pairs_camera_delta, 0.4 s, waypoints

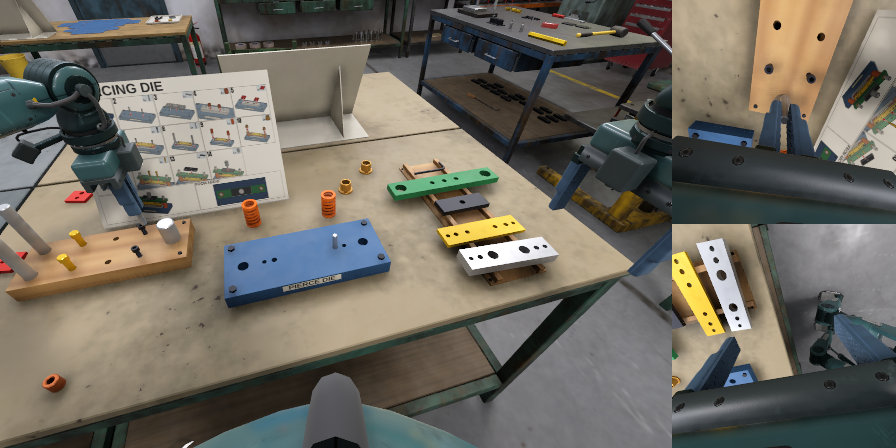R 330 7 385, 0 73 68, 26 65 -71, 110. L -365 -33 550, -1 73 68, -26 -66 70, 8. Base. Head 0 43. Camera 482, 0 -73 -68

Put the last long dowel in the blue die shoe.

L: position x=+147 y=+23 z=-13 rotation rx=-0.2 ry=+0.2 rz=-0.2 grip=-8 | base forward=+0 left=+0 turn_left=+0.0
